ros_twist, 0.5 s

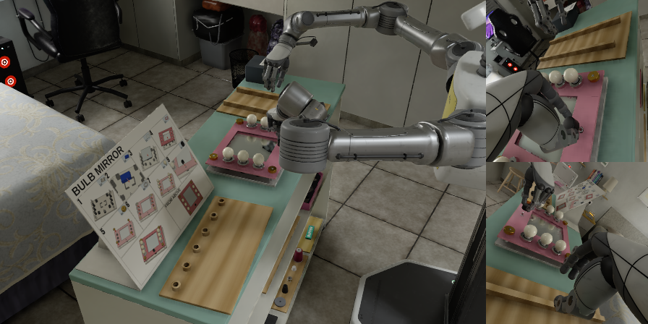R 696 -252 946, 6 16 -98, 30 94 17, 36, tips 14 25 134, 26 77 136, 6 76 135, -11 44 71. L 586 21 905, 0 1 -100, -65 76 1, 9, tips 15 -32 134, 17 -66 136, 7 -48 68, -11 -46 60. Base. Camera 243 1255 1740, 29 -76 -59, -93 -36 -1

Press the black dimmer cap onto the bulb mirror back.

right_twist: {linear: {x: 0.000, y: 0.001, z: 0.000}, angular: {x: 0.00, y: 0.00, z: 0.00}}
right_gripper: {position: 0.037}
right_thumb: {thumb_x: 0.000, thumb_y: 0.000, thumb_z: 0.000}
right_index: {index_x: 0.000, index_y: 0.000, index_z: 0.000}
right_middle: {middle_x: 0.000, middle_y: 0.000, middle_z: 0.000}
right_ring: {ring_x: 0.000, ring_y: 0.000, ring_z: 0.000}
left_twist: {linear: {x: 0.001, y: -0.007, z: -0.009}, angular: {x: 0.00, y: 0.00, z: 0.00}}
left_gripper: {position: 0.000}
left_thumb: {thumb_x: 0.000, thumb_y: 0.002, thumb_z: 0.000}
left_index: {index_x: 0.000, index_y: 0.000, index_z: 0.000}
left_middle: {middle_x: 0.000, middle_y: 0.000, middle_z: 0.000}
left_ring: {ring_x: 0.000, ring_y: 0.000, ring_z: 0.000}
cmd_vel: {linear: {x: 0.000, y: 0.000}, angular: {z: 0.000}}
